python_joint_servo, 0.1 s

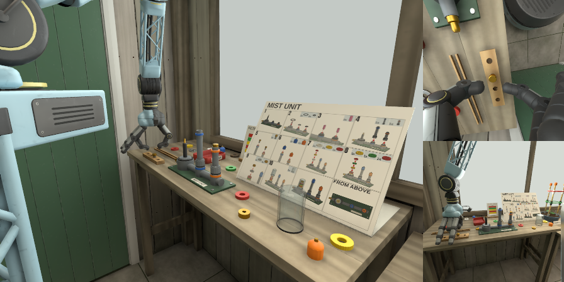R joints 15 48 27 115 -45 28 -85, 640 65 57, 0 1 -100, -63 78 0, 34, tips 0 -30 157, 30 124 157, 0 28 160, -30 124 157. Torso joints 544. Camera -216 -461 312, 93 28 -23, 28 -96 -1
arm.servo_j([0.270, 0.832, 0.467, 2.007, -0.779, 0.484, -1.477])
arm.gripper.move(0.034)
arm.move_thumb(0.000, -0.030, 0.157)
arm.move_index(0.030, 0.124, 0.157)
arm.move_middle(0.000, 0.028, 0.160)
arm.move_ring(-0.030, 0.124, 0.157)
torso.move(0.544)

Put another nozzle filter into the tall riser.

arm.servo_j([0.262, 0.847, 0.453, 2.006, -0.793, 0.469, -1.475])
arm.gripper.move(0.029)
arm.move_thumb(0.000, -0.028, 0.157)
arm.move_index(0.030, 0.123, 0.158)
arm.move_middle(0.000, 0.024, 0.159)
arm.move_ring(-0.030, 0.123, 0.158)
